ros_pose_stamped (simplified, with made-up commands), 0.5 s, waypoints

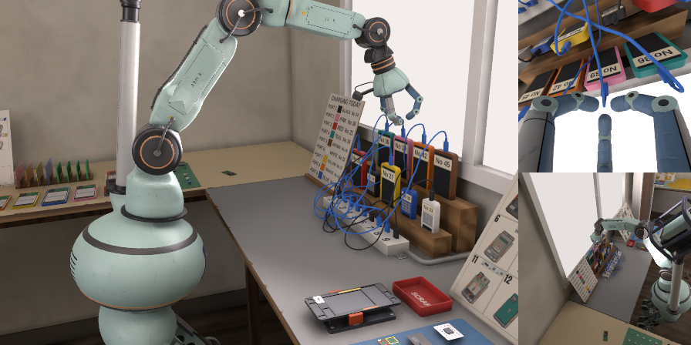R 611 -129 266, 34 -13 -93, 79 58 21, 18, tips 0 -17 133, 15 9 133, -15 9 133. Base. Camera -208 -1157 515, 34 89 -29, 93 -37 -4
pose: {position: {x: 0.6112, y: -0.1287, z: 0.2655}, orientation: {x: 0.459, y: 0.868, z: 0.023, w: 0.185}}
gripper: {position: 0.0181}
thumb: {thumb_x: 0.0000, thumb_y: -0.0169, thumb_z: 0.1327}
index: {index_x: 0.0149, index_y: 0.0086, index_z: 0.1329}
middle: {middle_x: -0.0145, middle_y: 0.0088, middle_z: 0.1327}
base: {forward: 0.0000, left: 0.0000, turn_left: 0.000}

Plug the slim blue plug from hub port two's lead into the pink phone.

pose: {position: {x: 0.5356, y: -0.1119, z: 0.3137}, orientation: {x: 0.426, y: 0.891, z: 0.023, w: 0.154}}
gripper: {position: 0.0178}
thumb: {thumb_x: 0.0000, thumb_y: -0.0170, thumb_z: 0.1328}
index: {index_x: 0.0150, index_y: 0.0086, index_z: 0.1324}
middle: {middle_x: -0.0139, middle_y: 0.0086, middle_z: 0.1324}
